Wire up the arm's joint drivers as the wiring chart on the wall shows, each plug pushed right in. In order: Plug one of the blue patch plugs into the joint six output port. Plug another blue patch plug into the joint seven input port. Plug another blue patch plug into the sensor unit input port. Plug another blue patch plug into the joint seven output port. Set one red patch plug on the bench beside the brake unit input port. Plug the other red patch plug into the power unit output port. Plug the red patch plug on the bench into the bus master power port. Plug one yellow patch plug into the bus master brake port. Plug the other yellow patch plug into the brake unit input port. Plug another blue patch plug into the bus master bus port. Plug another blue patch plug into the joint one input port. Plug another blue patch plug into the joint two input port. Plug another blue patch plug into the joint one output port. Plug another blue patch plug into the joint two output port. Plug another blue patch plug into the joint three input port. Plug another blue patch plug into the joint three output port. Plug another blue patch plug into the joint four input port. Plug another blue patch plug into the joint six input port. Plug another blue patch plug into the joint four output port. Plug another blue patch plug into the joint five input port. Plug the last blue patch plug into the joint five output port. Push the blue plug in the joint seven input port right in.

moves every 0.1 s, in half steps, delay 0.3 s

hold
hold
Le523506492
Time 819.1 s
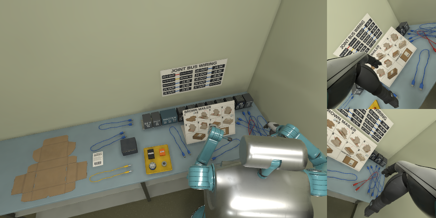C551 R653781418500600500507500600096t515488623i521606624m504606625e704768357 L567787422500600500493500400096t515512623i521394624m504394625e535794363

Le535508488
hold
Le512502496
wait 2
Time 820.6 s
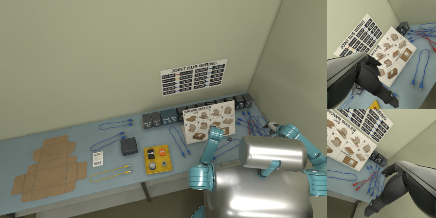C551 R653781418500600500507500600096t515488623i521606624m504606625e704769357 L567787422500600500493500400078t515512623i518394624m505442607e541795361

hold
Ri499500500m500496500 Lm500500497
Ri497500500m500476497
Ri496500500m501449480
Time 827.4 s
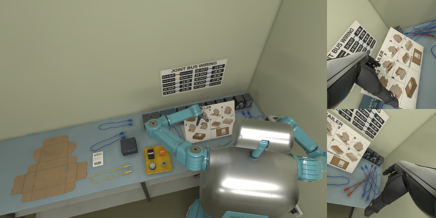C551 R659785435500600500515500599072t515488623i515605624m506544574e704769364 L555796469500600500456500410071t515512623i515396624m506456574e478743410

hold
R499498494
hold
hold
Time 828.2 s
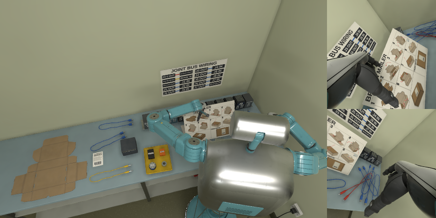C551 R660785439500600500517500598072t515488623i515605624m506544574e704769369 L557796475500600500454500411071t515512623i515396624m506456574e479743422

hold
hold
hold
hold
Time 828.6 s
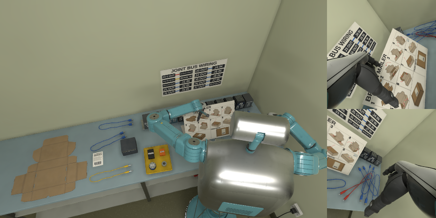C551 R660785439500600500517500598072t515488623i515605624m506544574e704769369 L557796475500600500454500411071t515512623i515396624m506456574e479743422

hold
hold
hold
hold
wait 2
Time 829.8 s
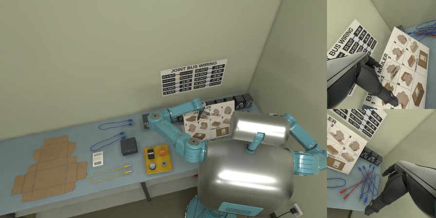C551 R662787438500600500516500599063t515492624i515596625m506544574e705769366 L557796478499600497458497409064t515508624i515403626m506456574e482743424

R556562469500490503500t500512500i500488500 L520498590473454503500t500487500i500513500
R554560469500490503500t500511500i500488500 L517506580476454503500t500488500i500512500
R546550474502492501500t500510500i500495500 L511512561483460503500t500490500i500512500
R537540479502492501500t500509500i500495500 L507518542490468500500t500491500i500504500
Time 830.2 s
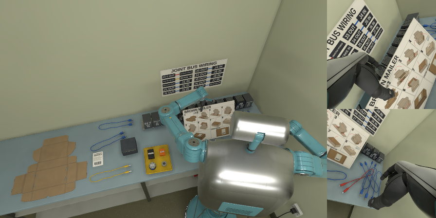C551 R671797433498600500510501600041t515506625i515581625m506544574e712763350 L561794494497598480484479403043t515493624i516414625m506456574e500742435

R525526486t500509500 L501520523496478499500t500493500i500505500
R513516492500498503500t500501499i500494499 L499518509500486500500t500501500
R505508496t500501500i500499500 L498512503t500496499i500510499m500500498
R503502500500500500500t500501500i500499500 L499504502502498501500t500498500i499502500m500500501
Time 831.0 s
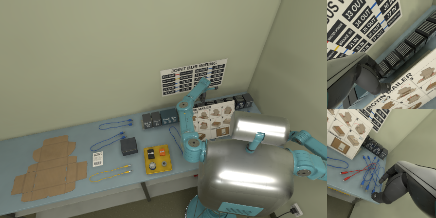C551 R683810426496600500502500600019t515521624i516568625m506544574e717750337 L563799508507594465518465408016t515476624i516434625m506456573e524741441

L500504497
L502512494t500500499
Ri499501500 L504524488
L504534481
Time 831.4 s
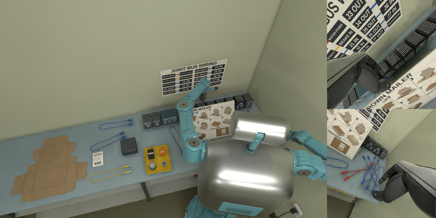C551 R683810426496600500502500600014t515526624i516566625m507543574e717750337 L564799508507594466518465408016t515475625i516432625m506456574e524741441

L503542475e482518495
L504544473
L506538477
L504528483
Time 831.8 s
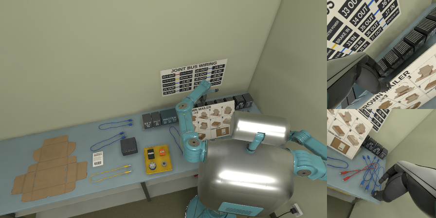C551 R683810426496600500502500600016t515525625i515569626m506543575e717750337 L564804505507594466518465408016t515475624i516431625m506456574e522744440

L501516491
hold
hold
hold
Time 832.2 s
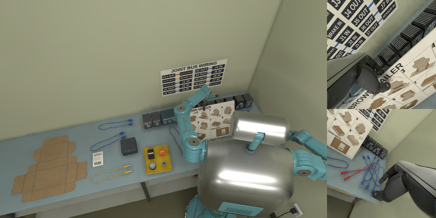C551 R683810426496600500502500600016t515525625i515569625m506543575e717750337 L565812500507594466518465408016t515475624i516431625m506456574e519747439

Lt500496500i499503500
hold
hold
Lt500497500i500504500
Lt500497500
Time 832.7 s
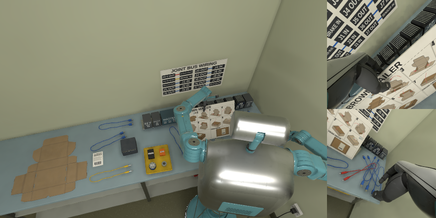C551 R683810426496600500502500600016t515525625i515569625m506543575e717750337 L565812500507594466518465408014t515474624i515432625m506456574e519748438

Li501504500
Lt500497500i501504500
Li500504500
Lt500497500i500504500
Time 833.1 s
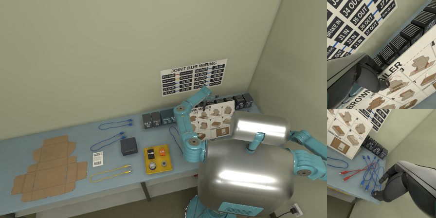C551 R683810426496600500502500600016t515525625i515569625m506543575e717750337 L565812500507594466518465408008t515470624i515436625m506456574e519748438

Lt500497500i500504500
Li500504500
Lt499501500i500504500
Li501504500
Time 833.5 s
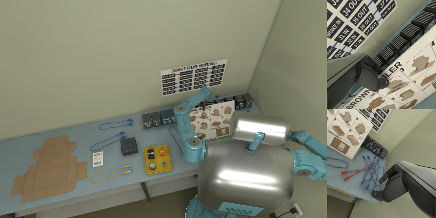C551 R683810426496600500502500600016t515525625i515569625m506543575e717750337 L565812500507594466518465408003t516467624i516441625m506456574e519748438

Lt500502500i501505500
Li501505500
Lt500496500i500503499
Lt501485496i502512495m500500498
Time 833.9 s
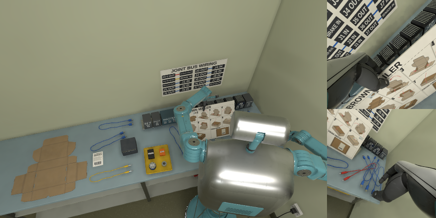C551 R683810426496600500502500600016t515525625i515569625m506543575e717750337 L565812500507594466518465408001t515467624i516445625m506456574e519748438

Lt500496500i500502499m500500501
L501500498t500493498i501507497m501500500
L503500495t502481493i503518492m500500498
L506500487t504470486i506528484
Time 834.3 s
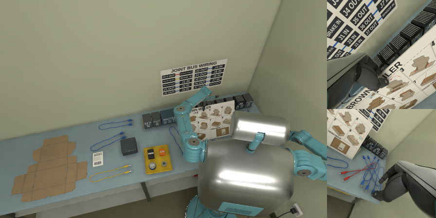C551 R683810426496600500502500600016t515525625i515569625m506543575e717750337 L565812500507594466518465408000t515465624i517452625m506456573e519748438

L510500483t504468485i506528483m500500497
L515502476m500500497
L518500471i506529483m500500497
L520500468t504471486m500500497
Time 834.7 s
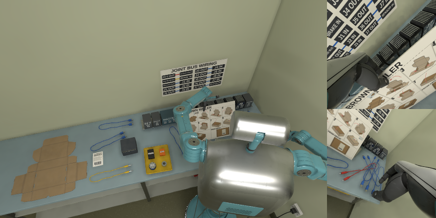C551 R683810426496600500502500600016t515525625i515569625m506543575e717750337 L566812498507594466519465408000t515465624i517453624m506456571e518748438

L523500465
L525500461m500500497
L523500460498500499500
L522500462
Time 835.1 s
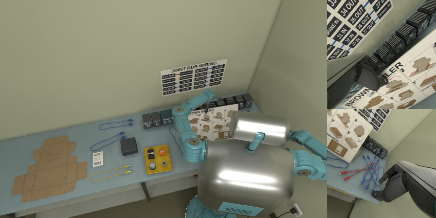C551 R683810426496600500502500600016t515525625i515569625m506543575e717750337 L570812492507594466519465408000t515463623i517452625m506456568e516749438

L521500466m500500497
L519500469e500498503
L516500474
L513498482m500499499
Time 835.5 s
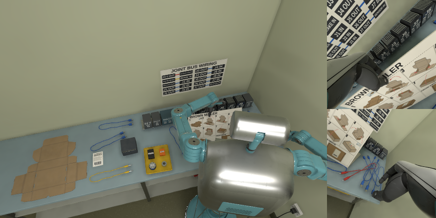C551 R683810426496600500502500600016t515525625i515569625m506543575e717750337 L575812484507594465519465408000t515463623i517452625m506456566e515751437

L508498489
L506500492
hold
hold
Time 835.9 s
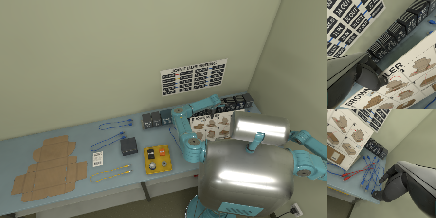C551 R683810426496600500502500600016t515525625i515569625m506543575e717750337 L578812479507593465518464408000t515463623i517452625m506456563e515751437

hold
Lt502485495i503516493
Lt499500500i500501500
Lt500501500i500499500
Lt500501500i500499501
Lt501501499i500498500
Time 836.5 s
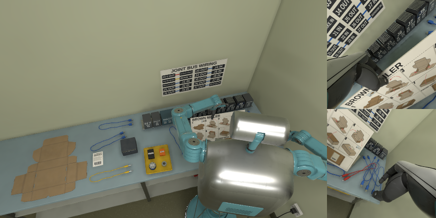C551 R683810426496600500502500600016t515525625i515569625m506543575e717750337 L579812478507593465518464408000t515464623i517452625m506455563e515751437

Lt500502500i499497501
Lt500508500i498487500m500501504
Lt500513501i498479499m500502507
Lt500511500i498482499m500501505
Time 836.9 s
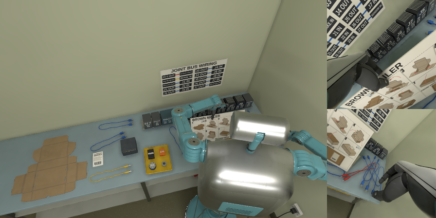C551 R683810426496600500502500600016t515525625i515569625m506543575e717750337 L579812478507593465518464408000t515466624i517450625m506455563e515751437

Lt500505500i499491500
Lt500499500m500500502
Lt500497500
R500498500 L499496502m500500502
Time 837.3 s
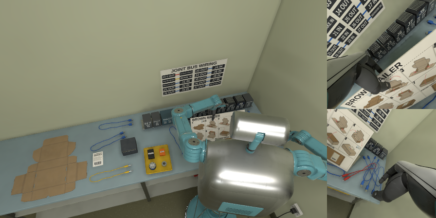C551 R683810426496600500502500600016t515525625i515569625m506543575e717750337 L579812478507593465518464408017t515477624i515432625m506457568e515751437

R500492500 L499490504m500500502
R500480500 L499482509m500500502
R500468500 L497470515m500500502
R499458502500498500500 L497460518m500500502
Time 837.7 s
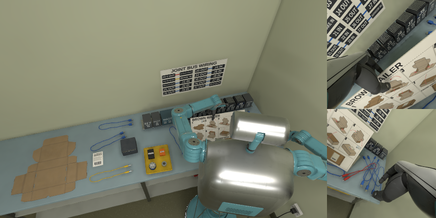C551 R683810426496600500502500600016t515525625i515569625m506543575e717750337 L579812479507593465518464408016t515476624i515431625m506457570e515751437

R499450502500496500500 L497454518m500500502
R497440508500490500500 L502454514m500499502
R493430517500480500500 L509460501
R491420530500468500500 L519466487
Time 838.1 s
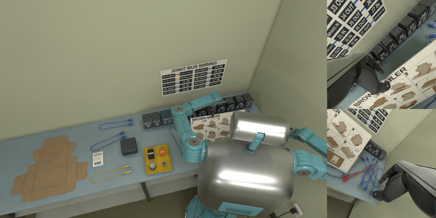C551 R683803426496600500501500600016t515525625i515569625m506544575e719745338 L578805482507593465518464408016t515475624i515431625m507457572e515748438

R488412538500454500500 L528472474
R483404544499444502500 L535478464
R480400549499440502500 L538480461
R477398553500438500500 L539480459e519490504
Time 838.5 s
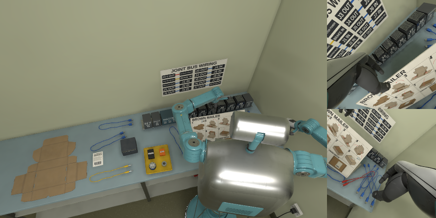C551 R682787431497600500483500599016t515525625i515569625m506544575e720740341 L581796481507593465518464408016t515475624i515431625m507457574e517744439

R477398553501438498500 L537480458
R479404547501442498500 L533484460
R483414542500448500500 L531486463
R487432532500460500500 L525486471
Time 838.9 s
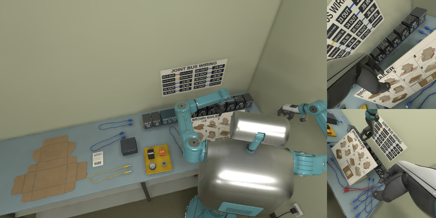C551 R677765441497600498442500582016t515525625i515569625m506544575e717749360 L589792472507594466518465408016t515475624i515431625m507457574e520743440

R491454523501472498500 L518490481
R495474511501484498500 L510496490
L503498495
hold
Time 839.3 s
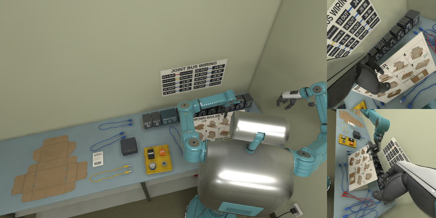C551 R674749449498600497418500557016t515525625i515569625m506544575e709744383 L595789465507593465518465408016t515475624i515431625m507457574e525742440

R502500501
hold
hold
B500499504
B502496516
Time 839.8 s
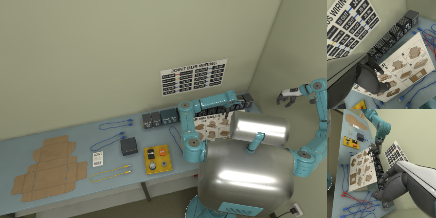C551 R674747450498600497415500553016t515525625i515569625m506544575e707742387 L596788464507593465518464408016t515475624i515431625m507457574e526742441

B505492532
B508489546
B510486557
B511484564
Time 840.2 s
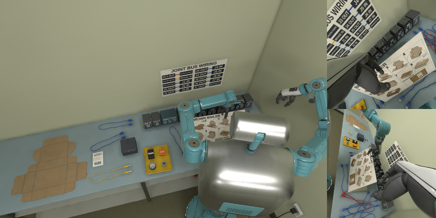C551 R672746452498600497414500551016t515525625i515569625m506544575e707742390 L594788465508593465520464409016t515475624i515431625m507457574e525742439

B511484566
B510485562
B509487555
B508490544
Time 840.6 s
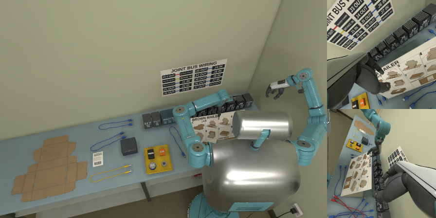C551 R660747469499600497407500536016t515525625i515569625m506544575e705742413 L581789468514593467535464413016t515475624i515431625m507457574e517742431

B505493530
B502497514
B500498509
B501495519
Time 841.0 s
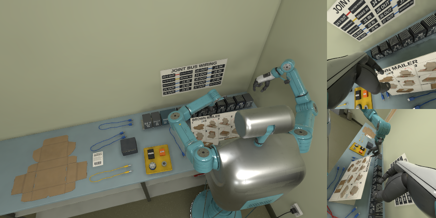C551 R645747483500600496402500519016t515525625i515569625m506544575e699742436 L567789469519593470550464421016t515475624i515431625m507457574e510742421

B502490536
B503485550
B504483560
B504482566
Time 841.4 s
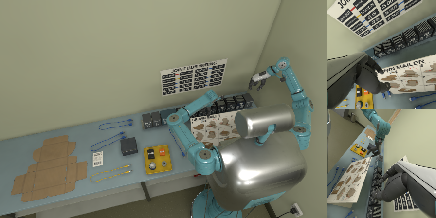C551 R640746486500600497401500514016t515525625i515569625m506544575e697742442 L563788467521593471554464423016t515475624i515431625m507457574e509742418

B504481566
B504482562
B503485554
B502489542
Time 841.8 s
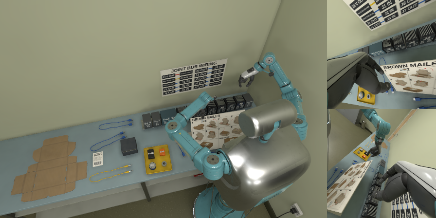C551 R624747495500600496400500497016t515525625i515569625m506544575e687742461 L551788463525593475566464434016t515475624i515431625m507457574e506742404

B502493527
B501497512
B500497510
B498494522
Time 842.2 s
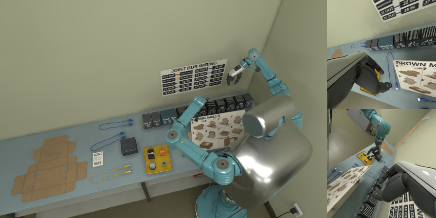C551 R607747500501600496402500480016t515525625i515569625m506544575e674742478 L541789457529593480576464446016t515475624i515431625m507457574e506742391

B497489539
B497484552
B497481561
B497480566
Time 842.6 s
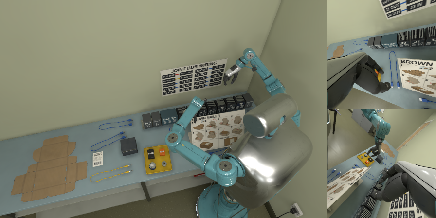C551 R601747500501600497403500475016t515525625i515569625m506544575e670742482 L537789454530593481579464450016t515475624i515431625m507457574e507742386

B497481565
B497483559
B497486550
B498489536
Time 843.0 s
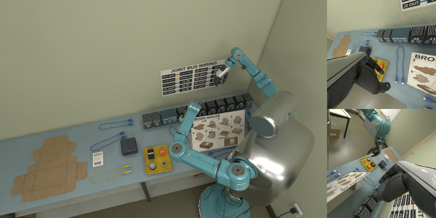C551 R585747500502600497409500458016t515525625i515569625m506544575e656742494 L530788442533593487587464466016t515475624i515431625m507457574e512742371

B499494520
hold
hold
hold
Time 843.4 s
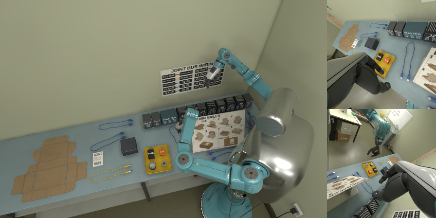C551 R570747497502600497417500444016t515525625i515569625m506544575e641742502 L526788431535593493591464479016t515475624i515431625m507457574e519742358

hold
hold
hold
hold
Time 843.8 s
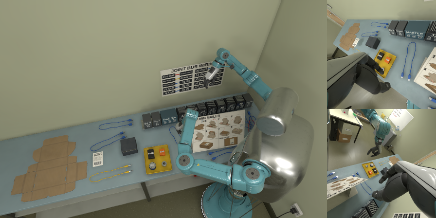C551 R569747496502600497418500443016t515525625i515569625m506544575e640742502 L525789431535593493591464480016t515475624i515431625m507457574e519742357

R513500499502500501500
R528500498503500502500
R549502500505500503500
R565508502508498506500 L502500501500500503500
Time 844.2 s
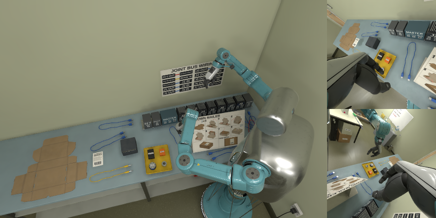C551 R569747496502600497418500443016t515525625i515569625m506544575e640742502 L525789431535593493591464480016t515475624i515431625m507457574e519742357

R576522507510496507500 L503500500501502506500
R581538513510492507500 L503500500501504506500
R577554523510490507500 L503500500501504508500
R567566530510488507500 L503500500504504512500
